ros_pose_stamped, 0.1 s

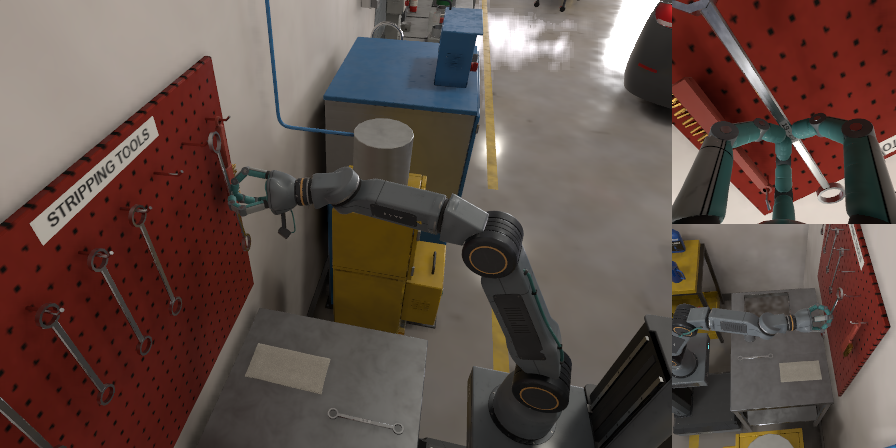R 799 -69 641, 98 14 -10, 2 52 86, 5, tips 0 -7 132, 16 9 132, -6 3 131. Camera 395 628 1233, 17 -73 -66, -97 -23 0
pose: {position: {x: 0.7987, y: -0.0691, z: 0.6414}, orientation: {x: 0.322, y: 0.670, z: 0.372, w: 0.557}}
gripper: {position: 0.0050}
thumb: {thumb_x: 0.0000, thumb_y: -0.0069, thumb_z: 0.1315}
index: {index_x: 0.0158, index_y: 0.0090, index_z: 0.1316}
middle: {middle_x: -0.0058, middle_y: 0.0027, middle_z: 0.1314}

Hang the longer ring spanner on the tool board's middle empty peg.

pose: {position: {x: 0.8175, y: -0.0701, z: 0.6361}, orientation: {x: 0.318, y: 0.669, z: 0.377, w: 0.556}}
gripper: {position: 0.0000}
thumb: {thumb_x: 0.0000, thumb_y: -0.0007, thumb_z: 0.1270}
index: {index_x: 0.0075, index_y: 0.0038, index_z: 0.1258}
middle: {middle_x: 0.0025, middle_y: -0.0021, middle_z: 0.1249}
